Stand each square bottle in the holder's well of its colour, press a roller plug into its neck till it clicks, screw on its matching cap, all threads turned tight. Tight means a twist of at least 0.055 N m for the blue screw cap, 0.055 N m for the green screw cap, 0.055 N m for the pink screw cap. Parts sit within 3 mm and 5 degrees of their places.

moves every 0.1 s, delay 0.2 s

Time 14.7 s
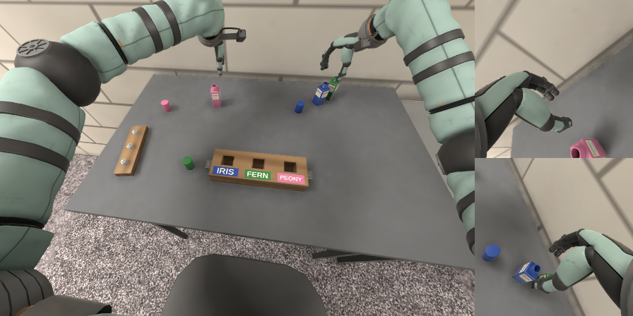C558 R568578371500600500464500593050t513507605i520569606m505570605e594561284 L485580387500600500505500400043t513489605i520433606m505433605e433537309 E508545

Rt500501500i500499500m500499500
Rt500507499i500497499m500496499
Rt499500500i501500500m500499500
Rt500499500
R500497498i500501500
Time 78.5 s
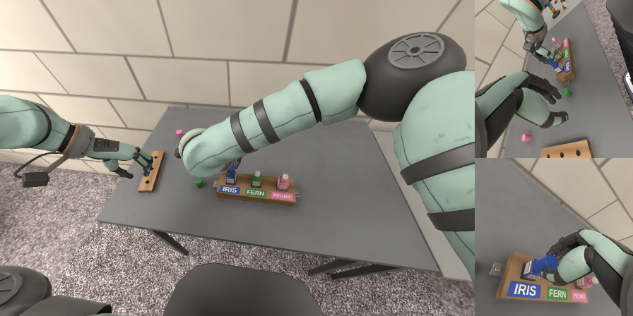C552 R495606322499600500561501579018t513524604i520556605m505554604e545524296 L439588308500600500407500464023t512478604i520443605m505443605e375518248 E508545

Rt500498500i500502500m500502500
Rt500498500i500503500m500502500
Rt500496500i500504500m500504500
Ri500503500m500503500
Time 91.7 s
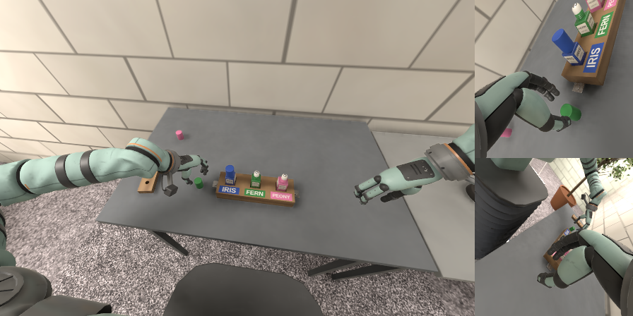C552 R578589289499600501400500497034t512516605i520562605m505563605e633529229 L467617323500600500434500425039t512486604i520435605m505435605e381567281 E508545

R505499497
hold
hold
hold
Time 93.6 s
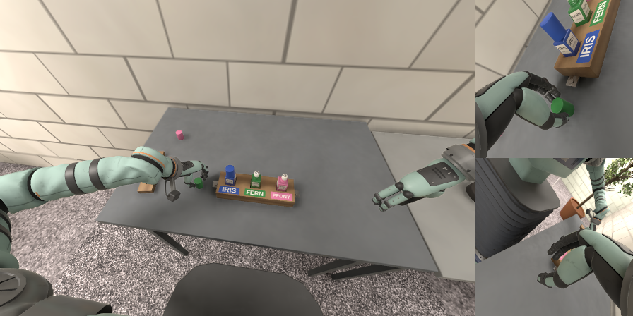C552 R582589288499600500401499489034t512516605i520562605m505563605e633529228 L466624324500600500434500425028t513480604i520439605m505439605e382572280 E508545

Lt500499500i500501500m500501500
Lt500493498i500503499m500504499
L500497499500499500500t501487497i499506499m500506498
L502486499500493500500t500489497i499505499e502494506
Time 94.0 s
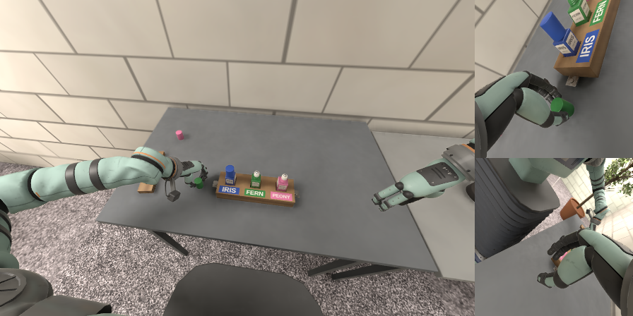C552 R582589288499600500401499489034t512516605i520562605m505563605e633529228 L466625324500600500434500425023t513479605i520443605m505444605e382572280 E508545

L505474498500487500500i499505499
L512463498500481500500t500490497i499506498m500506498
L519456498500476500500t501489497i499507498
L523454497500474500500t501487496m500507497
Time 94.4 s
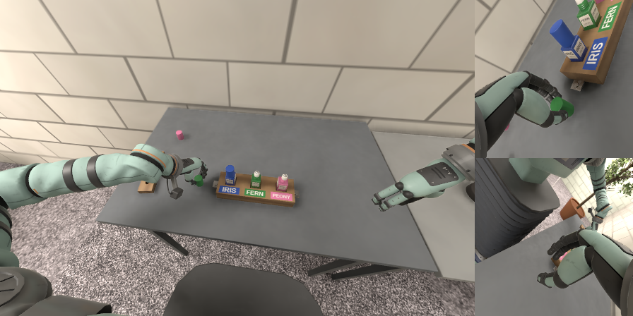C552 R582589288499600500401499489034t512516605i520562605m505563605e633529228 L468617323500600500445500416019t513476604i520444605m505445605e385569285 E508545

L525456497500474500500t501485496i499507498m499507497
L531462497500474500500
L538471496500474501500
L544483496500474501500t501486496
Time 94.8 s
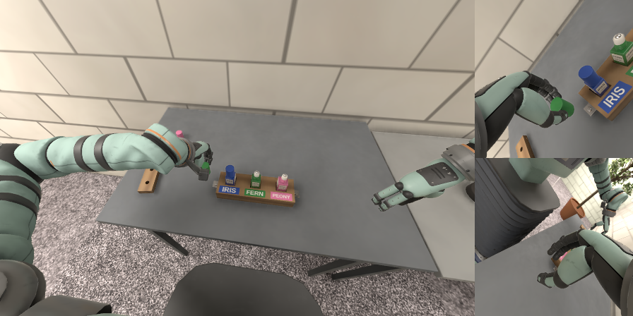C552 R582589288499600500401500489034t512516605i520562605m505563605e633529228 L479598322501600500481500402019t513476604i520444605m505445605e403561304 E508545

L548493495500474500500e576450526
L546498494500477500500e577436511
Re500500501 L542500494500479500500e579411491
L534503496501480499500e579411472
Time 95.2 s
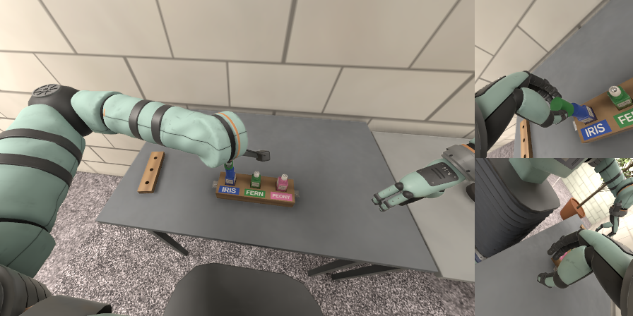C552 R582589288499600500401499489034t512516605i520562605m505563605e632529228 L499593321499600499520499402018t513476604i520444605m505445605e436537315 E508545

L525508499501482499500e570439465
L515508500501488499500e548469473
L505503500501495499500
L499500500500499499500
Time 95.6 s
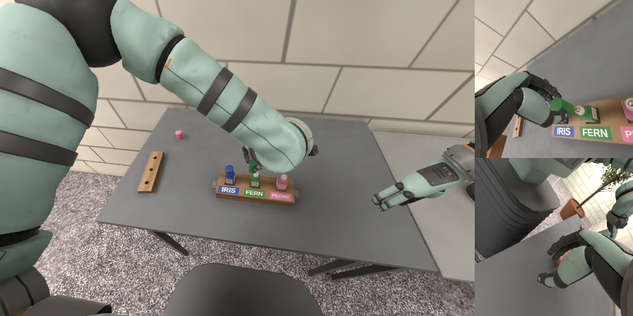C552 R582589288499600500401499489034t512516605i520562605m505563605e632529228 L511596320499600500545500410018t513476604i520444605m505445605e461511306 E508545

hold
hold
L499500498t500483494i499509497m500508497
L499502499m500509497
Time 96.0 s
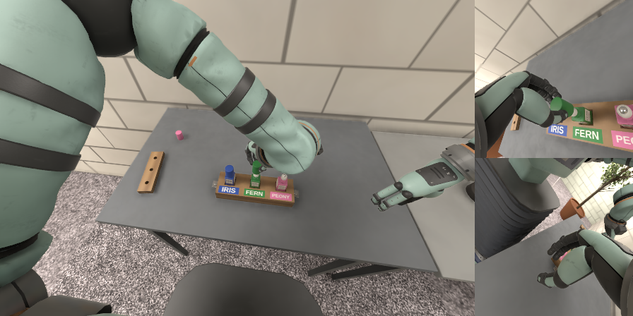C552 R582589288499600500401499489034t512516605i520562605m505563605e632529228 L513598320500600500549500413018t513476604i520444605m505445605e466509302 E508545

L499507499t501482494i499510498e505503500
L499511499t501482494i499509498e509502498
L498512500e510504498
L498511500e508504499
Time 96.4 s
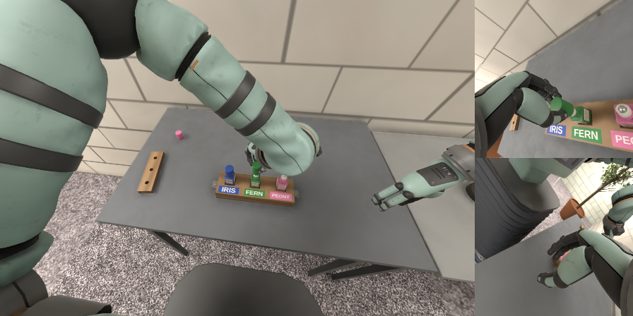C552 R582589288499600500401499489034t512516605i520562605m505563605e632529228 L513601320500600500549500413018t513476604i520445605m505445605e468510302 E508545

L499507499t501484495e506503499
L499503499500501500500t501485495i498508498m500508497e503500499
L498503499500508500500t501485496e497503503
L498504499500518500500t501486496i499507498
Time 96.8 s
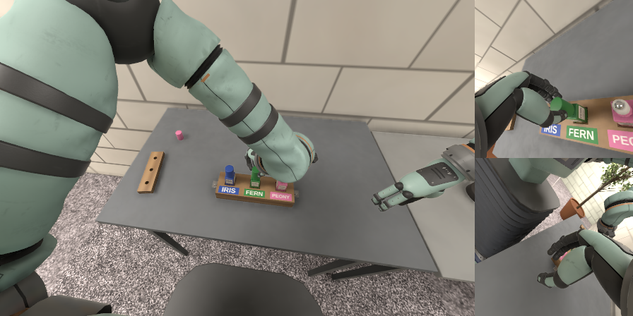C552 R582589288499600500401499489034t512516605i520562605m505563605e632529228 L513605320500600500549500413018t513476604i520445605m505445605e470510302 E508545

L498503500500533500500m501507498
L498503500499546500500
L498503500499552500500
L498503500500553499500
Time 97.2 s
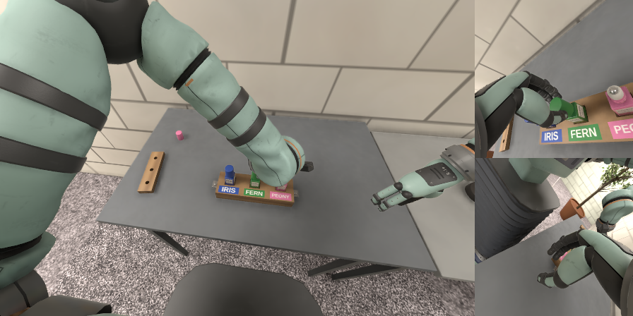C551 R581589288499600501401499489034t512516605i520562605m505563605e632529229 L513606321499600500513501401018t513476604i520445605m505446605e459512307 E508545

L499503499500553499500
L499503499500553500500e456513504
L498503499499554500500
L498504499499553500500
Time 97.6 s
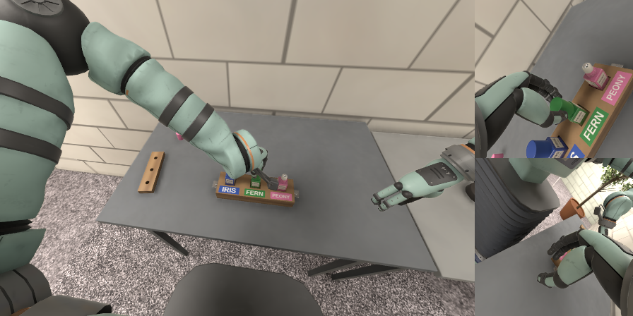C552 R582589288499600500401499489034t512516605i520562605m505563605e633529229 L514606320500600500447500415018t513477604i520446605m506446605e442518311 E508545

L500504499499549499500
L501502501500543499500e562458478
L500500502501543499500t502484495
L498501499500548501500e534503497
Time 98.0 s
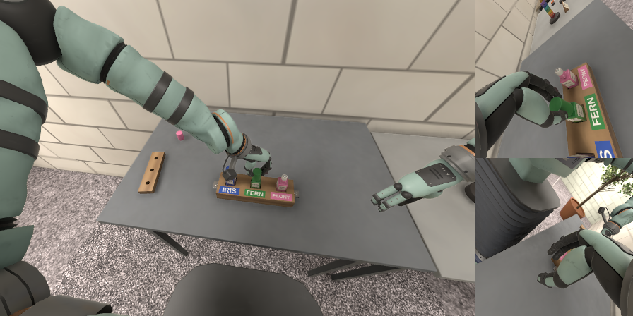C551 R582590288499600500401499489034t512516605i520562605m505563605e633529229 L514606320500600499403500477018t512476604i520446605m506446605e442510307 E508545

L498502499500551501500e511520510
L496502500500553501500e503531517
L496502500500554501500t500486496e501536518
L498502500500553501500e510536514
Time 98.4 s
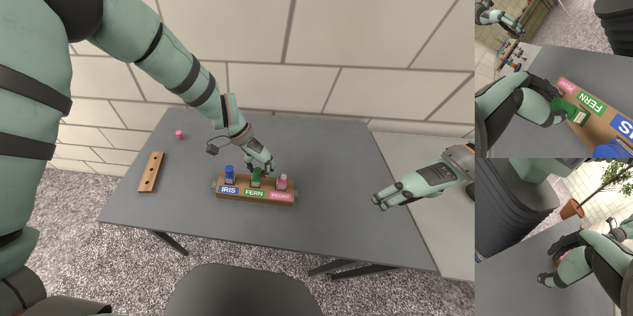C552 R582589288499600501401499489034t512516605i520562605m505563605e632529229 L514606320501600500411500546018t513476604i520445605m506446605e456507305 E508545

R500499499 L499502500500552501500
L499501500500553500500
L499501500500553500500
L498502499500553500500
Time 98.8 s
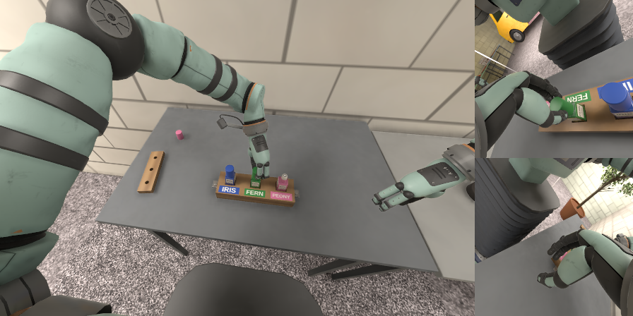C552 R582589288499600501401499489034t512516605i520562605m505563605e632529228 L513605320500600500481500598018t513476604i520445605m506446605e465521309 E508545

Re500501503 L498501499500553500500e525514494
L499501499501553500500e519511495
L499502500501553500500
L499501499501553501500
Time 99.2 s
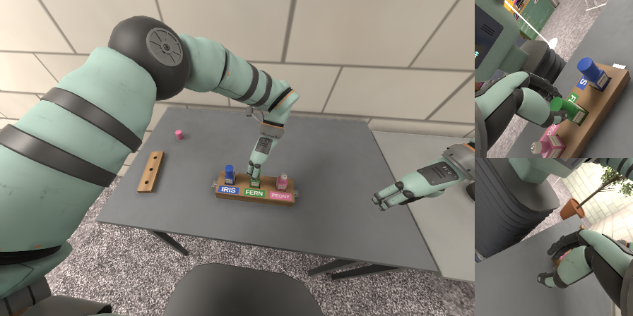C552 R582589288499600500401499489034t512516605i520562605m505563605e632529229 L513605320500600500549500587018t513476604i520445605m506446605e474525307 E508545

L499501499501554501500
L499501500500554500500
L498500500500553500500
L498500500500553500500
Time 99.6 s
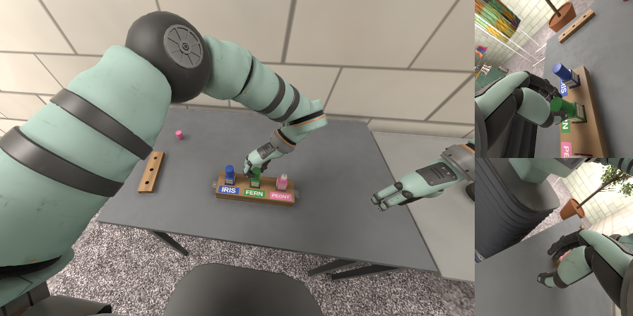C552 R582589288499600500401499489034t512516605i520562605m505563605e632529229 L513606320500600501597500526018t513476604i520445605m506446605e481521302 E508545

L499501500500554500500
L499501499500554500500i499506498
L499500499500553500500t500487496
L499500499500553500500
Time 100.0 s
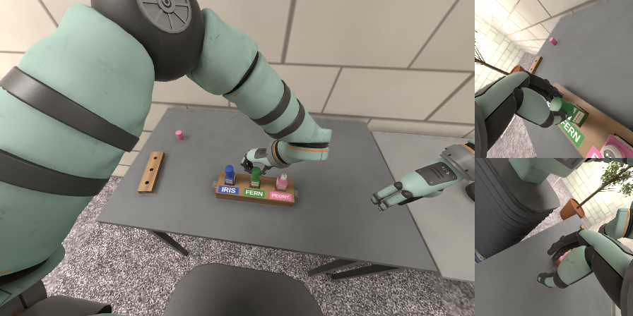C552 R582589288499600500401499489034t512516605i520562605m505563605e632529229 L513606321500600501580501440018t513476604i520445605m506446605e479509297 E508545

L499500499499554500500t500486496
L499500499499553500500t501484495m499507497
L499500499500553500500t501483495i498507498m499508497
L499500498500553500500
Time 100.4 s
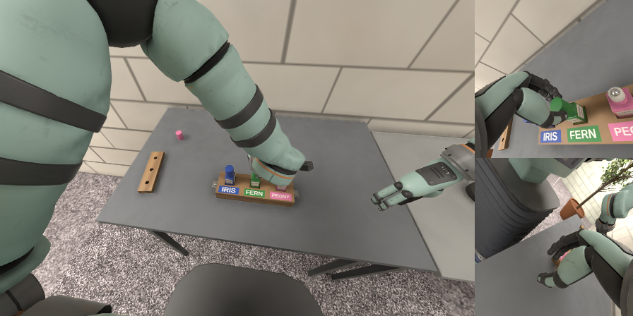C552 R582589288499600500401499489034t512516605i520562605m505563605e632529229 L513606321500600500522500402018t512477604i521446605m506446605e473503297 E508545

L499500497499554500500t501482495e447511522
L498500498499554500500i499508498e435525527
L497500500500553500500e445526520
L498500500500553499500e472513508
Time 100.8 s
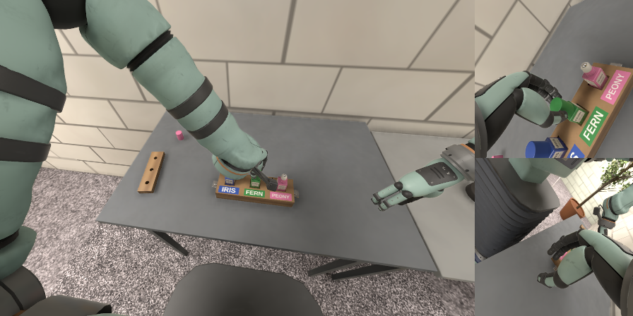C552 R582589288499600501401499489034t512516605i520562605m505563605e632529229 L513606320499600500445500416018t513476604i520445605m505446605e456503302 E508545

L500500499499554499500t500484495i499508498
L501500499499553499500t500486495i499507498m500507497
L500499499500553499500t499487496
L499499500500554500500i499506499m500506498e530508501
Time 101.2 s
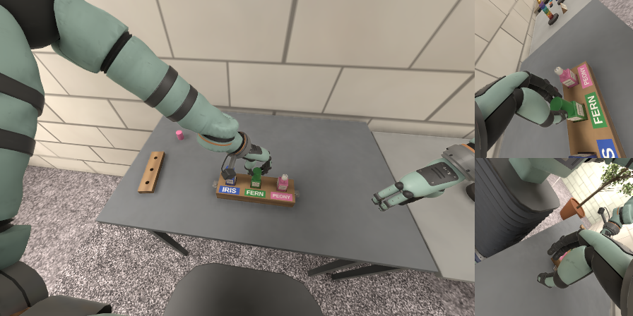C552 R582589288499600500401500489034t512516605i520562605m505563605e633529228 L514606320500600501400500491018t513476604i520445605m505446605e449506305 E508545

L497500500499553501500i499506498
L497500499499553501500t500485495i498507498m500507497
L498499499500554500500t500486496
L499499499500553500500
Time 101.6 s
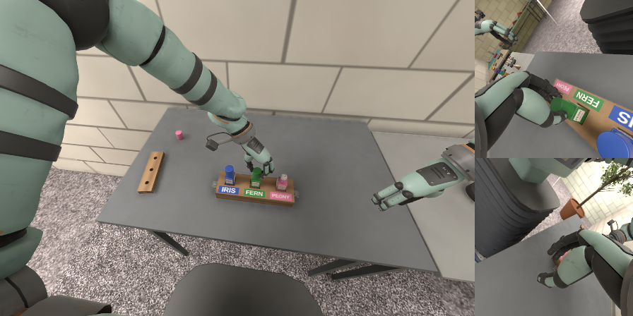C552 R582589288499600500401499489034t512516605i520562605m505563605e632529228 L513606320500600500424500565018t512476604i521445605m505446605e460511306 E508545

L499499499500544501500t500492498i500504499m500504499e527520500
L499499499500526501500t500499500i501500500m500501500
L498499499500511500500t500501500i501499500m500499500
Lt500501500i500498500m500498500
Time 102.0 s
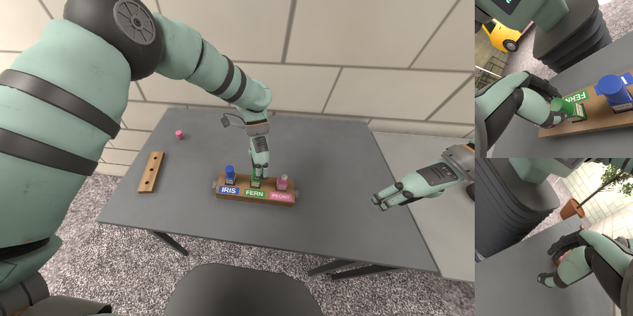C552 R582589288499600500401499489034t512516605i520562605m505563605e632529228 L513606320500600500484500599019t512477604i520445605m505446605e469519306 E508545

Lt500502500i500498500m500498500
L499499499t500502500i500497500m500497500
Lt500504500i500495500m500494500
Lt500504500
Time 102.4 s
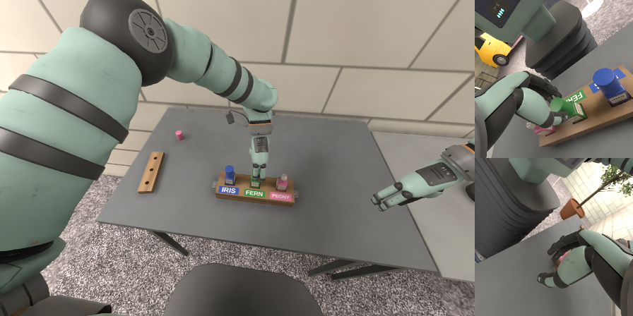C552 R582589288499600500401499489034t512516605i520562605m505563605e632529228 L513606320500600500489500599023t512479604i521443605m505443605e469519306 E508545

Li499497500m500497500
L499499498500490500500
L499499498500470500500
L498498499501454500500
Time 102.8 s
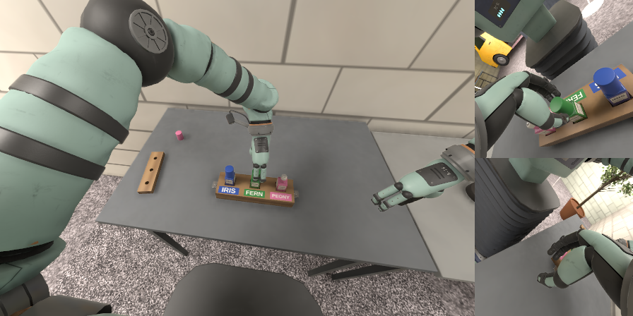C552 R582590288499600500401499489034t512516605i520562605m505563605e632529228 L513607320500600500487500599032t512482604i520438605m505438605e468519306 E508545

L498498500501448499500
L498498499500448499500e477479495
L499498499500448499500
L499499500500448499500
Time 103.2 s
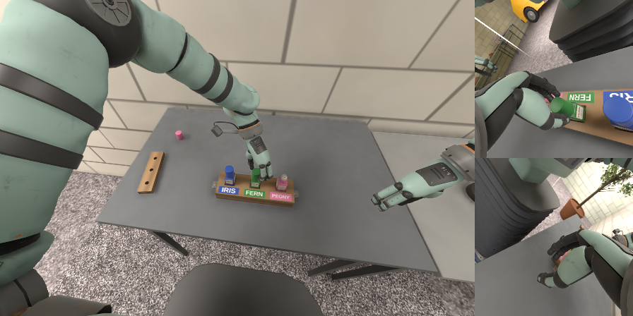C552 R582589288499600500401499489034t512516605i520562605m505563605e632529228 L513607320500600500427500568032t512483604i520438605m505438605e458509305 E508545

L500499500500447499500
L498498500500455500500t500494500i500504500m500504500
L497498500500472501500
L498498500501487500500i500504500m500504500
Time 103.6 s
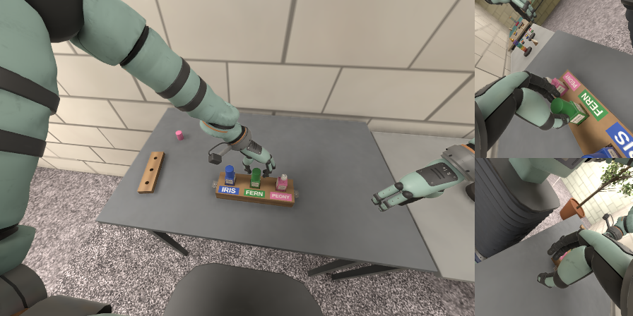C552 R582589288499600500401499489034t512516605i520562605m505563605e632529228 L514607320500600500400500496032t512483604i520438605m505438605e446506305 E508545

L499498499t500496500i500504500m501504500
L500498499500499500500i500501500m500501500
Lt501490497i500504499m500504499
Lt502483494i499507498m500506497
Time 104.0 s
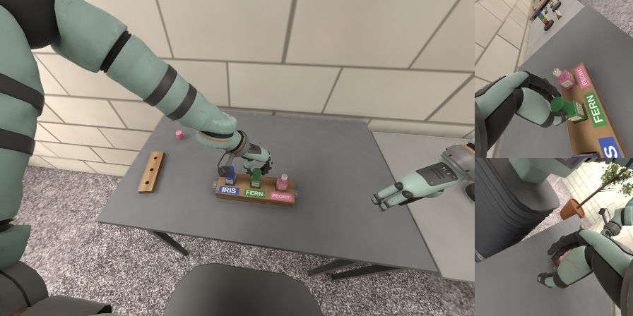C552 R582589288499600500401499489034t512516605i520562605m505563605e632529228 L513606320500600500402500478022t512477605i520443605m505443605e443507306 E508545

Lt502481494i499509498m500508497
Lt502482494i499511497m500509497
hold
Li498511497
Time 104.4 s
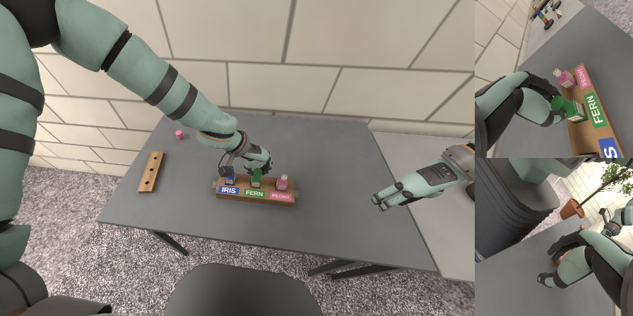C552 R582589288499600500401499489034t512516605i520562605m505563605e632529228 L513606320499600500403499477018t513474604i520442605m505444604e443507306 E508545

hold
L499499499500504500500t501488496i498508498m500505498
L499500499500511500500t501489497
L499501499501523499500
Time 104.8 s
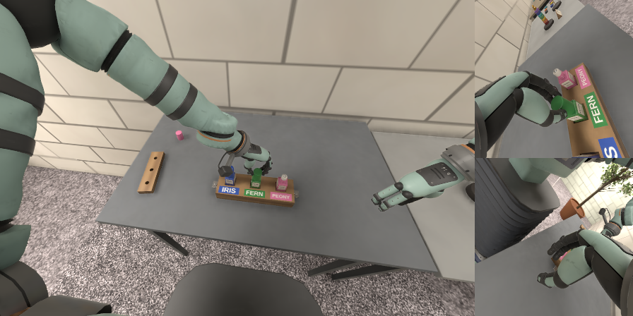C552 R582589288499600500401499489034t512516605i520562605m505563605e632529228 L513606320499600500402499478018t513474604i520443605m505445605e444507305 E508545

L499500499500537499500
L499500499500546500500t501486496
L499500499500549501500t502483495i499509498m499506498
L499500499500550501500t502481493i499510497m499507497
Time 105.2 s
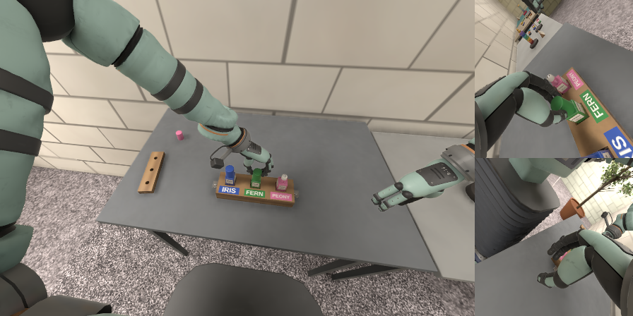C552 R582589288499600500401499489034t512516605i520562605m505563605e633529229 L514606320501600500401501512019t513475604i520443605m505445604e451505304 E508545

L498500499500550501500
L498500499500550500500t501482494
L499500499500550500500t501483494
L499500498500540500500
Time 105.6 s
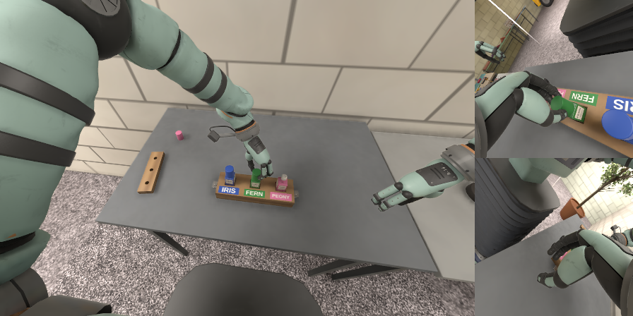C552 R582589288499600500401499489034t512516605i520562605m505563605e632529228 L513606320500600500436500577018t513474604i520443605m504445604e461512305 E508545

L499500498500520500500
L498500498500506500500t496483494m501505499
hold
Lt493483494i499511497
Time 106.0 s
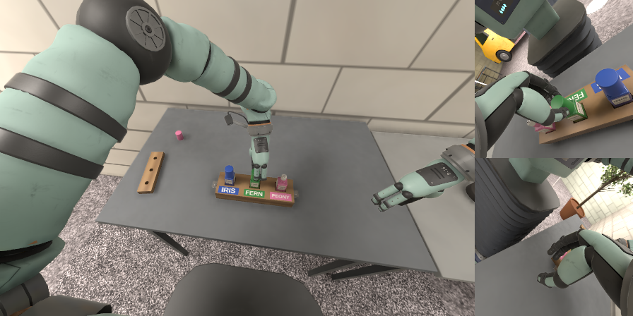C552 R581590288499600500401499489034t512516605i520562605m505563605e632529228 L513607320500600500486500599017t518474604i520443605m504447604e469519306 E508545

L498500499
L498500499500499500500t496490497i499506498m500502499
L498500499500496500500t500499500i500501500m500501500
L498500499500496500500t500501500i500499500m500499500
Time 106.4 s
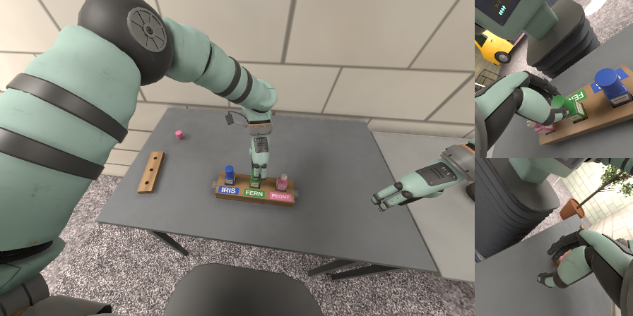C552 R582589288499600500401499489034t512516605i520562605m505563605e632529228 L513606320500600500486500599017t518474604i520443605m504447604e469519306 E508545

L498500499501498500500t500502500i500499500m500498500
Lt499502500i500498500m500497500
Lt499502500i500497500m500497500
Lt498507500i500495500m500493501
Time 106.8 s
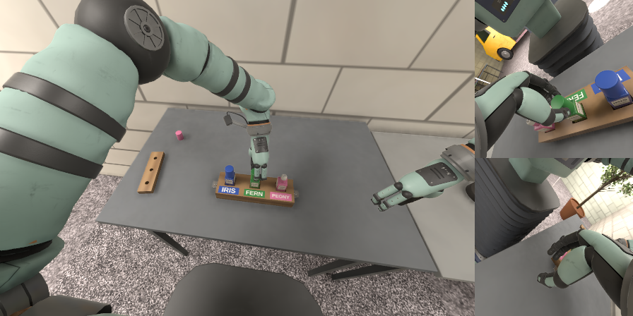C552 R582589288499600500401499489034t512516605i520562605m505563605e632529228 L513607320500600500482500598020t519476604i520441605m504446604e468518306 E508545

Lt496507500i500497500m501494501
Li500499500m501495501
Lt496503500
L498492499t498504500i500498500m501496500
